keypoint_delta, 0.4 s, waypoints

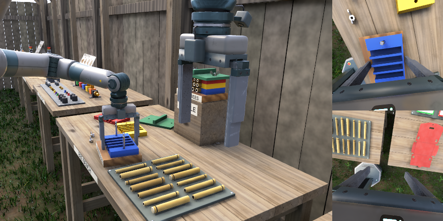R 77 174 502, 0 100 0, 51 0 -86, 128. L -181 462 1092, 0 100 0, 93 0 36, 126. Base. Camera 495, 1 28 96, 100 -2 0

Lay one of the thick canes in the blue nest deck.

R499500501501500499501500499 L500466497499500500499500501 B500499500
